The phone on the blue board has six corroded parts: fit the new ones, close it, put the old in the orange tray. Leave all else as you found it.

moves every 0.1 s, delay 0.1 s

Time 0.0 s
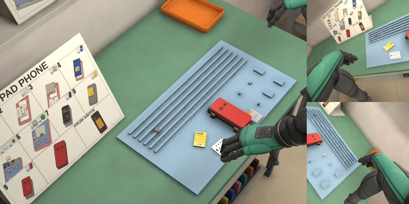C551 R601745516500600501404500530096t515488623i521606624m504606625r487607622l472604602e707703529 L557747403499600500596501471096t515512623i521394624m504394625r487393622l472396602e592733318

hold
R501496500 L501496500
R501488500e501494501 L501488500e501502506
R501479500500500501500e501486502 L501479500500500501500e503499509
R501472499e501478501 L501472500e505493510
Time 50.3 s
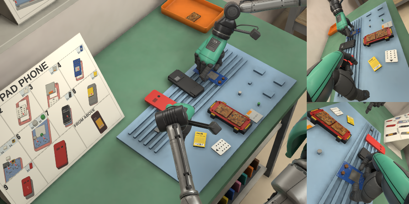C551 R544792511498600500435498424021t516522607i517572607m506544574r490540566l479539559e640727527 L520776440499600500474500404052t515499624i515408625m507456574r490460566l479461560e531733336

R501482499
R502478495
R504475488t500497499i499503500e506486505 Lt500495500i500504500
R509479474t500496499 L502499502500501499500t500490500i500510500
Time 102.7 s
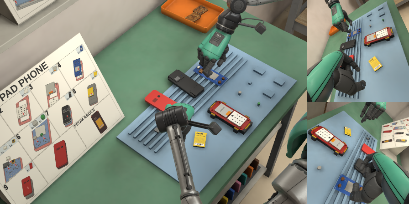C551 R545783508498600499435498424020t517522606i517571608m506544574r491541566l479539559e641722528 L520776440499600501474500403015t516475624i515432626m506457574r490460566l479461560e531732336

R499517507
R500510500
hold
hold
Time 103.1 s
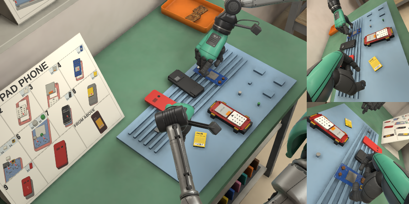C551 R544789512498600500435499424020t517522606i517572607m506544574r491541566l479539559e640724528 L520776440499600501474500403015t516475624i515432626m506457574r490460566l479461560e531732336

hold
R500505500500499500500
R500510500
R500513500500499500500
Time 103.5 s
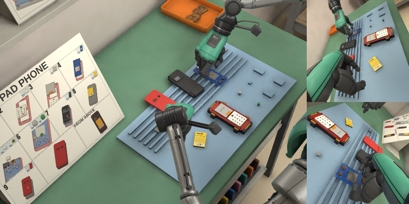C551 R544791511498600500436499423020t517522606i517572607m506544574r491541566l479539559e639725527 L520775440499600501474500403015t516475624i515432626m506457574r490460566l479461560e531732336

R500511500
hold
R500502500
hold
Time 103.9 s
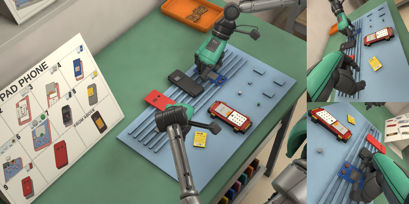C551 R544794512498600500436499423020t517522606i517572607m506544574r491541566l479539559e639726527 L520775440499600501474500403015t516475624i515432626m506457574r490460566l479461560e531732336

Rt500505500i500495500
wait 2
Ri500495500
Rt500501500
Ri500498500
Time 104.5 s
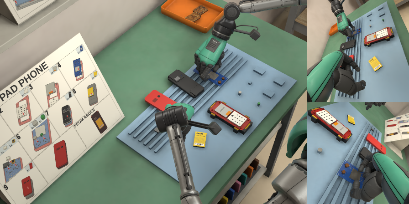C551 R544794512498600500436499423013t517527607i517566608m506544574r491541566l479539559e639726527 L520775440499600501474500403015t516475624i515432626m506457574r490460566l479461560e531732336

Rt500500499i500499499m500500499
R500500500t500503499i501496498m500500497r499500497l500500498
R500498500
R500495500t501505499i501495498m500500497l501500497e500494502
R500492500i501494498m500500497r500500497
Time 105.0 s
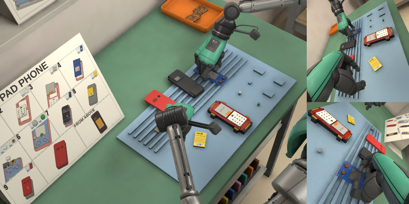C551 R544794512498600500436499423013t517527607i518565608m506544571r490540563l479539557e639726527 L520776440499600501474500403015t516475624i515432626m506457574r490460566l479461560e531732336

R500491500m500500497l501501497
R500491500m500500497r500500497
R500491500t500505497m500500497r500500497l500500498
R500493500m500500497l500500498
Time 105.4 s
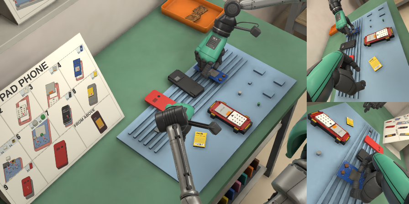C551 R544790512498600500436499423013t518527607i518565608m506544567r490540560l479540554e639724528 L520775440499600501474500403015t516475624i515432626m506457574r490460566l479461560e531732336

Rm500500497r500501497l500500498
hold
Rm500501498l500501499
hold
R501498500t499504498m500501498r500501499l500501499
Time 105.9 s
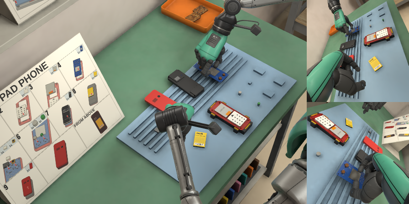C551 R544789512498600500436499423013t518527607i518566608m506545564r490541557l478541552e639723528 L520775440499600501474500403015t516475624i515432626m506457574r490460566l479461560e531732336

R500492500
R501486498
R503483487r499501499l500501499
R507484474
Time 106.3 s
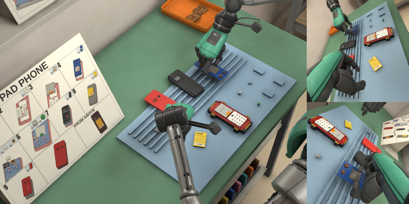C551 R544785510498600500436499423013t518527607i518566608m506545562r490542556l478541551e641722529 L520776440499600501474500403015t516475624i515432626m506457574r490460566l479461560e531732336

R510488460
R513493452e508493503
R513497447e504494502
R513499447e501495501
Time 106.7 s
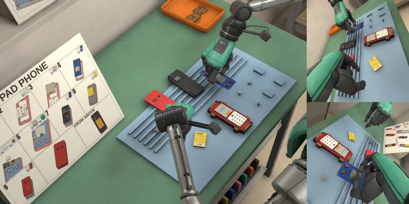C551 R549781492498600500436499423013t517527607i518566608m506545562r489543556l478542550e644719530 L520775440499600501474500403015t516475624i515432626m506457574r490460566l479461560e531732336

R513502448e498498500
R512502452e497498500
R511505458
R509509466
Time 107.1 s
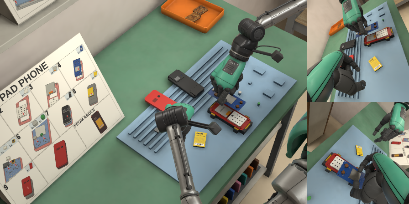C551 R554783473498600500436498423013t517527607i518566608m506545562r489543556l478542550e642718530 L520776440499600501474500403015t516475624i515432626m506457574r490460566l479461560e531732336

R506513480
R503514492
R500509500
hold
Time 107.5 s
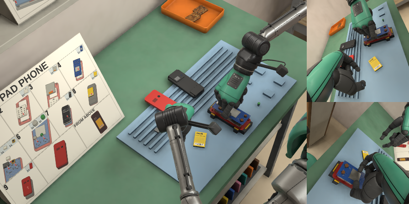C551 R555788467498600500436498423013t517527607i518566608m506545562r489543556l478542550e641721529 L520775440499600501474500403015t516475624i515432626m506457574r490460566l479461560e531732336

hold
hold
R500502500500501500500
R500503500500502500500
R500503499
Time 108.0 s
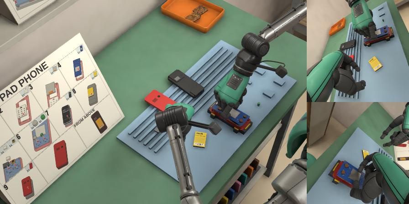C551 R555788468498600499435498424013t517527607i518566608m506545562r489543556l478542550e641721529 L520775440499600501474500403015t516475624i515432626m506457574r490460566l479461560e531732336

hold
R501501500
R501502500
R500504500
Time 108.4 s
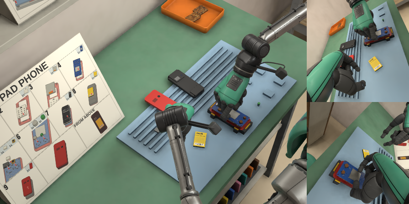C551 R555789467498600499435498424013t517527607i518566608m506545562r489543556l478542550e641721529 L520775440499600501474500403015t516475624i515432626m506457574r490460566l479461560e531732336

R500504500
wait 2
R500502500t500505498i501493497
R500505500
R500507500
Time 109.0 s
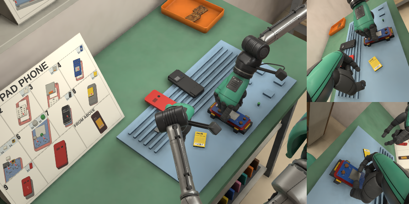C551 R555790467498600499435498424013t517527607i518566608m506545562r489543556l478542550e641722528 L520775440499600501474500403015t516475624i515432626m506457574r490460566l479461560e531732336

R500508500
hold
hold
R501505501
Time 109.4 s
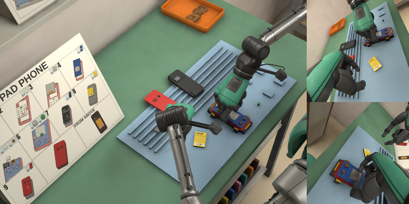C551 R555791467497600499435498424014t518527606i518566607m506545562r489543556l478542550e641722528 L520775440499600501474500403015t516475624i515432626m506457574r490460566l479461560e531732336

R501503501
R501501501
R501500500t500504499i501495499
Rt500501499i500498499
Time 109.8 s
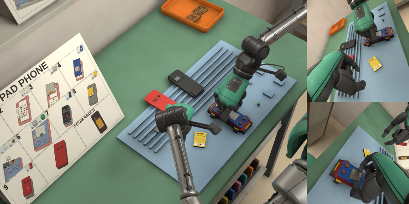C551 R555790467498600499435498424013t518527607i518566608m506545562r489543556l478542550e641722528 L520776440499600501474500403015t516475624i515432626m506457574r490460566l479461560e531732336

Rt500499500i500501500
R500500500t500498500i500502500
Rt500497500i500502500
Rt500497500i500503500
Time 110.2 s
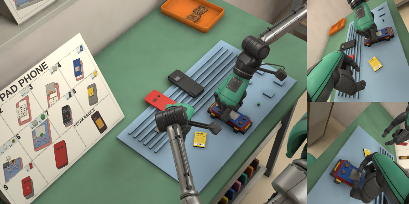C551 R555790467498600499435498424015t518526607i518566607m506545562r489543556l478542550e641722528 L520775440499600501474500403015t516475624i515432626m506457574r490460566l479461560e531732336

Rt499496500i499504500
Rt499498500
hold
hold
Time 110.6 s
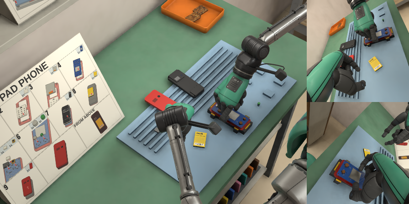C551 R555790467498600499435498424021t517522607i517571607m506545562r489543556l478542550e641722528 L520775440499600501474500403015t516475624i515432626m506457574r490460566l479461560e531732336

Ri500501500
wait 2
R499497502t500505500i500496501m500499512r501498510l501497509
R498495503500501500500t501508500i501493501
R497495503t501510500i501492500
R499498501t500500499i500500499m500500502r500500502l500500502
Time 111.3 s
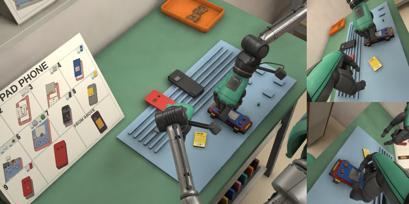C551 R555789468498600499434498425012t517528607i518566608m506544573r490540564l479539558e641722529 L520775440499600501474500403015t516475624i515432626m506457574r490460566l479461560e531732336

Rt500496500i500498500m500500501r500500501
Rt500501500i500495500
Rt500502500i500495500
Rt500504500i500496500
